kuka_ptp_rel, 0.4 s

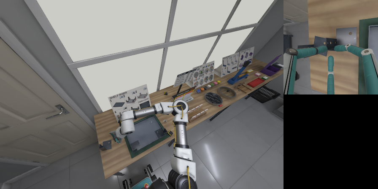R joints 117 38 -102 116 -89 57 24, 506 45 113, 27 39 -88, -49 -73 -47, 21, tips 0 -16 199, 15 8 199, -15 9 199. Torso joints 239. Base. Camera 174 -40 957, 59 -29 -75, -44 -90 0

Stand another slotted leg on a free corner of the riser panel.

PTP_REL {A1 -1.83, A2 -0.44, A3 -2.22, A4 0.30, A5 -3.34, A6 -2.36, A7 1.34}
GRIP(20.9)
SET_torso({t1 1.1})
